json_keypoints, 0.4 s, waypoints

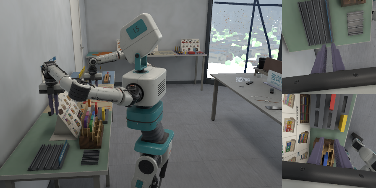R 523 -183 250, 0 0 -100, -91 -42 0, 29. L 451 370 322, 1 -1 -100, -91 -42 -1, 14. Base. Camera -471 1466 864, 33 -89 -31, -94 -34 0
{"right": {"points": [523.0, -183.6, 370.1, 545.1, -173.1, 250.1, 500.5, -193.6, 250.1]}, "left": {"points": [449.5, 370.8, 442.4, 435.3, 363.0, 322.3, 466.0, 377.1, 322.5]}, "base": [0.0, 0.0, 0.000]}

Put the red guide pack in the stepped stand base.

{"right": {"points": [578.2, -297.9, 290.9, 602.0, -286.6, 170.9, 553.8, -308.8, 171.0]}, "left": {"points": [449.6, 371.0, 442.4, 435.3, 363.2, 322.3, 466.0, 377.3, 322.5]}}
